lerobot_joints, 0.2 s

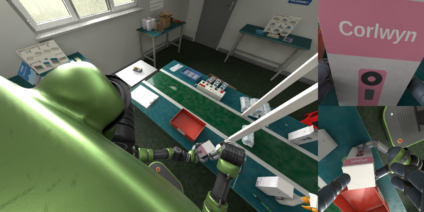R joints -23 -6 129 -20 -90 -141, 427 -99 240, -1 12 -99, -94 33 5, 61, tips 0 -40 145, 12 37 147, -12 38 147. L joints -36 -12 75 121 -27 -29, 462 -62 73, 91 -31 -26, -32 -95 1, 78, tips 0 48 145, 12 -47 147, -12 -47 147. Torso joints 701. Base. Camera 83 51 946, 41 40 -82, 70 -71 0
{"right_j1.pos": -22.6, "right_j2.pos": -6.5, "right_j3.pos": 128.6, "right_j4.pos": -19.8, "right_j5.pos": -89.6, "right_j6.pos": -141.4, "right_grip.pos": 48, "right_thumb_x.pos": 0.0, "right_thumb_y.pos": -40.0, "right_thumb_z.pos": 145.3, "right_index_x.pos": 11.5, "right_index_y.pos": 37.5, "right_index_z.pos": 146.5, "right_middle_x.pos": -11.5, "right_middle_y.pos": 37.7, "right_middle_z.pos": 146.5, "left_j1.pos": -36.3, "left_j2.pos": -12.0, "left_j3.pos": 75.1, "left_j4.pos": 121.0, "left_j5.pos": -27.3, "left_j6.pos": -28.7, "left_grip.pos": 62, "left_thumb_x.pos": 0.0, "left_thumb_y.pos": 48.1, "left_thumb_z.pos": 145.3, "left_index_x.pos": 11.5, "left_index_y.pos": -46.7, "left_index_z.pos": 146.8, "left_middle_x.pos": -11.5, "left_middle_y.pos": -47.0, "left_middle_z.pos": 146.7, "t1.pos": 700.8, "forward.pos": 0.0, "left.pos": 0.0, "turn_left.pos": 0.0}

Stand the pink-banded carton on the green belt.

{"right_j1.pos": -8.6, "right_j2.pos": -8.4, "right_j3.pos": 132.9, "right_j4.pos": -11.3, "right_j5.pos": -87.5, "right_j6.pos": -146.8, "right_grip.pos": 48, "right_thumb_x.pos": 0.0, "right_thumb_y.pos": -39.9, "right_thumb_z.pos": 145.4, "right_index_x.pos": 11.5, "right_index_y.pos": 37.6, "right_index_z.pos": 146.4, "right_middle_x.pos": -11.5, "right_middle_y.pos": 37.5, "right_middle_z.pos": 146.5, "left_j1.pos": -35.4, "left_j2.pos": -14.0, "left_j3.pos": 85.6, "left_j4.pos": 88.3, "left_j5.pos": -24.6, "left_j6.pos": 9.4, "left_grip.pos": 62, "left_thumb_x.pos": 0.0, "left_thumb_y.pos": 48.6, "left_thumb_z.pos": 145.3, "left_index_x.pos": 11.5, "left_index_y.pos": -47.1, "left_index_z.pos": 146.8, "left_middle_x.pos": -11.5, "left_middle_y.pos": -47.4, "left_middle_z.pos": 146.7, "t1.pos": 700.8, "forward.pos": 0.0, "left.pos": 0.1, "turn_left.pos": 0.0}
